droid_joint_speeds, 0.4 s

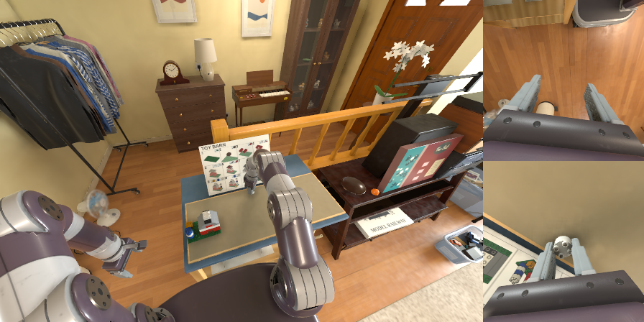R joints 7 58 22 60 0 40 -53, 556 -251 33, 1 0 -100, -72 69 -1, 30. L joints 28 15 42 109 0 15 47, 322 328 101, -1 0 -100, -96 27 1, 76. Torso joints 741. Base. Camera 22 -24 821, 69 -21 -69, -29 -96 0

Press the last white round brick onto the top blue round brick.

[-0.10, -0.31, 0.07, 0.25, 0.00, 0.00, 0.04, 1.00, 0.00, 0.00, 0.00, 0.00, 0.00, 0.00, -0.01, 0.19, 0.000, 0.000, 0.000, 0.000]
